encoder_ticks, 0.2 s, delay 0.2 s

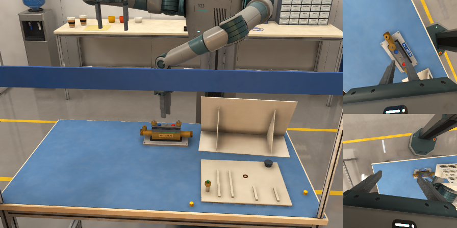R joints 112 80 -80 127 -67 113 -128, 385 -436 519, 0 0 -100, 0 100 0, 128. L joints 90 -6 -119 90 -91 61 -3, 499 -129 149, 1 0 -100, -98 17 -1, 34. Torso joints 928. Base. Camera 1882 363 889, -85 -28 -45, -32 95 0
3321,2955,1142,3490,1290,3329,592,128,3068,1983,691,3076,1011,2741,2009,34,928,0,0,2048

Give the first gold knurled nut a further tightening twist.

3321,2956,1141,3491,1289,3328,592,128,3063,2015,690,3117,981,2742,2594,34,928,0,0,2048
